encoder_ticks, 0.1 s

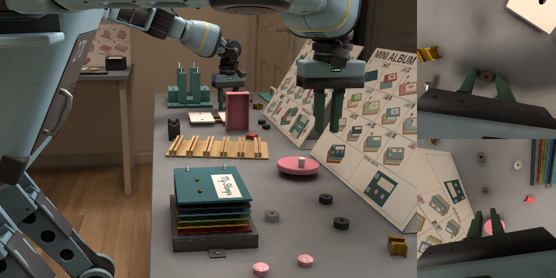R joints 117 29 -99 84 -88 82 -35, 565 -156 144, 0 -1 -100, -100 0 0, 18. L joints 98 56 -97 33 -77 70 77, 511 662 13, 0 1 -100, -98 -20 0, 42. Torso joints 417. Base. Camera 253 -930 348, 11 96 -27, 99 -12 0
3383,2376,920,3008,1047,2985,1650,18,3160,2686,940,2423,1175,2840,2922,42,417,0,0,2048

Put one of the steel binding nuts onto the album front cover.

3383,2376,920,3008,1047,2985,1650,18,3160,2685,940,2422,1175,2840,2922,2,417,0,0,2048
